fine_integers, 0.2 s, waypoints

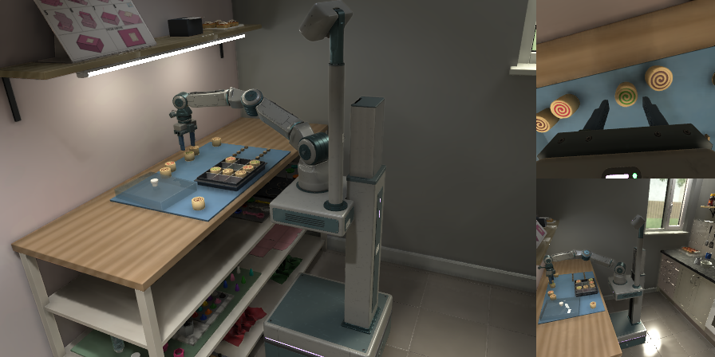R 745 -53 82, 1 0 -100, -13 -99 0, 60. Base. Camera -559 1552 781, 44 -80 -40, -89 -46 -6
74534,-5275,8225,-31311,1980,-89,5975,0,0,0

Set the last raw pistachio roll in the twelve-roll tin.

74520,-5370,6211,-31312,1982,-68,5975,-3,-2,3
